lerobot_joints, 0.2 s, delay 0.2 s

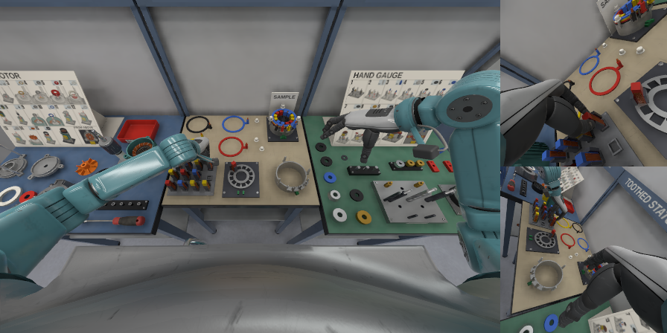R joints 21 45 -1 130 68 -94 -5, 388 -254 252, 0 0 -100, 71 71 0, 96, tips 15 -12 123, 21 106 124, 4 106 125. L joints 38 38 -60 111 16 -76 62, 463 164 77, 0 0 -100, -100 0 0, 2, tips 15 -32 124, 16 -56 125, 6 -44 71. Torso joints 391. Base. Camera 110 0 612, 51 0 -86, 0 -100 0
{"right_j1.pos": 21.3, "right_j2.pos": 45.2, "right_j3.pos": -1.4, "right_j4.pos": 130.1, "right_j5.pos": 68.1, "right_j6.pos": -93.6, "right_j7.pos": -5.2, "right_grip.pos": 100, "right_thumb_x.pos": 15.2, "right_thumb_y.pos": -12.0, "right_thumb_z.pos": 123.1, "right_index_x.pos": 21.2, "right_index_y.pos": 105.7, "right_index_z.pos": 124.2, "right_middle_x.pos": 4.1, "right_middle_y.pos": 106.3, "right_middle_z.pos": 125.3, "left_j1.pos": 38.1, "left_j2.pos": 38.3, "left_j3.pos": -60.2, "left_j4.pos": 110.7, "left_j5.pos": 16.0, "left_j6.pos": -75.7, "left_j7.pos": 62.1, "left_grip.pos": 3, "left_thumb_x.pos": 15.1, "left_thumb_y.pos": -32.3, "left_thumb_z.pos": 124.1, "left_index_x.pos": 16.0, "left_index_y.pos": -56.1, "left_index_z.pos": 125.5, "left_middle_x.pos": 6.1, "left_middle_y.pos": -43.6, "left_middle_z.pos": 71.0, "t1.pos": 391.3, "forward.pos": 0.0, "left.pos": 0.0, "turn_left.pos": 0.0}

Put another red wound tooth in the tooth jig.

{"right_j1.pos": 21.2, "right_j2.pos": 45.2, "right_j3.pos": -1.4, "right_j4.pos": 130.0, "right_j5.pos": 68.2, "right_j6.pos": -93.6, "right_j7.pos": -5.3, "right_grip.pos": 100, "right_thumb_x.pos": 15.0, "right_thumb_y.pos": -12.0, "right_thumb_z.pos": 123.1, "right_index_x.pos": 21.2, "right_index_y.pos": 105.6, "right_index_z.pos": 124.3, "right_middle_x.pos": 4.0, "right_middle_y.pos": 106.3, "right_middle_z.pos": 125.3, "left_j1.pos": 45.5, "left_j2.pos": 25.0, "left_j3.pos": -59.1, "left_j4.pos": 110.5, "left_j5.pos": 14.4, "left_j6.pos": -95.7, "left_j7.pos": 67.5, "left_grip.pos": 0, "left_thumb_x.pos": 16.2, "left_thumb_y.pos": -44.6, "left_thumb_z.pos": 120.3, "left_index_x.pos": 18.0, "left_index_y.pos": -43.9, "left_index_z.pos": 120.8, "left_middle_x.pos": 6.2, "left_middle_y.pos": -43.7, "left_middle_z.pos": 66.0, "t1.pos": 391.3, "forward.pos": 0.0, "left.pos": 0.0, "turn_left.pos": 0.0}
